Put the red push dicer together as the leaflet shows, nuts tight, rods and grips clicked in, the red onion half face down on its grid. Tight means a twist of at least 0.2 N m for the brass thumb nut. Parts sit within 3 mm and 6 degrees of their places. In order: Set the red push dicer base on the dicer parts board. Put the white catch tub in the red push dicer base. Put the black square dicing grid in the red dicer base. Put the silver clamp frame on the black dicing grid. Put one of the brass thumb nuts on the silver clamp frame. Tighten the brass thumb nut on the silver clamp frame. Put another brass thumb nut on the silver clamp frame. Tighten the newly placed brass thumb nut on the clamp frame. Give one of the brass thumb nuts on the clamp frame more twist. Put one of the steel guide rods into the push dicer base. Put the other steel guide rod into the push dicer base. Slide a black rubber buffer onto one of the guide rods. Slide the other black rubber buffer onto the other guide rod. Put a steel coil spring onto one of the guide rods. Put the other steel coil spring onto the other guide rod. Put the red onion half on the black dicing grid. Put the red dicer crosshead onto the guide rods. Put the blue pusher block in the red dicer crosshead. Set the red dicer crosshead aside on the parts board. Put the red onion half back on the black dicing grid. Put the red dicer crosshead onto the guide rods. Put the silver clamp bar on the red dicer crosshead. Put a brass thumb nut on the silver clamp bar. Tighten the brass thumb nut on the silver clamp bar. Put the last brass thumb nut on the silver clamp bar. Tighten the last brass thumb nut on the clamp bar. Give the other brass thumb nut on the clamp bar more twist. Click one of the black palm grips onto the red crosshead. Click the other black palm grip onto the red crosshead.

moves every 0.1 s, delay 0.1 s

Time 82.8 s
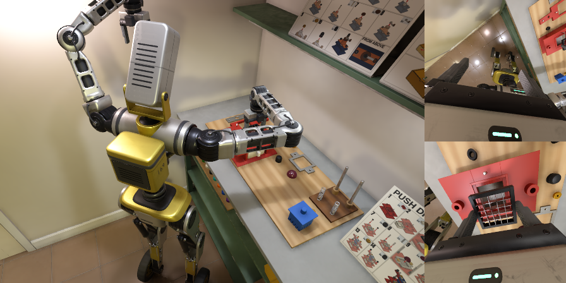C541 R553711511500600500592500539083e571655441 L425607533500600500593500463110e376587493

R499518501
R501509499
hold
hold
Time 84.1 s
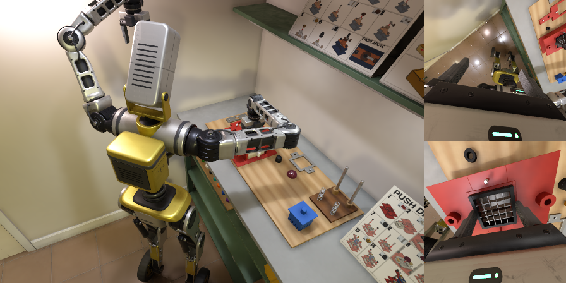C541 R553721511500600500592500539083e571658442 L426607533500600500593500463110e376587493

hold
hold
R500500500500500500514
R500500500500500500512
hold
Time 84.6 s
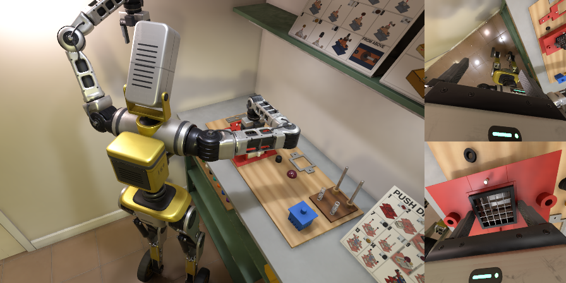C541 R553721511500600500592500539097e571658442 L426607533500600500593500463110e376587493

hold
hold
hold
R500490500500500500515
R501481499
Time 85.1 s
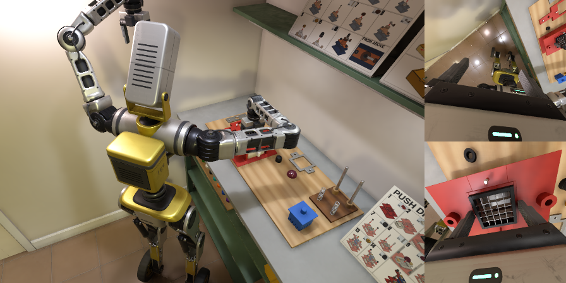C541 R553720511500600500592500539097e571658442 L426607533500600500593500463110e376587493

R508484491
R516494482
R525501473
R531505467500501500500
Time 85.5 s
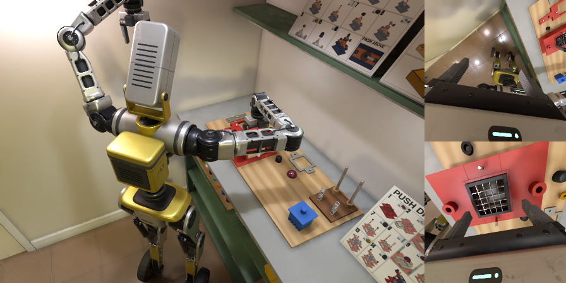C541 R559716504500600500592500539110e573657433 L426607533500600500593500463110e376587493

R537508463
R541510462
R547511467
R551511475
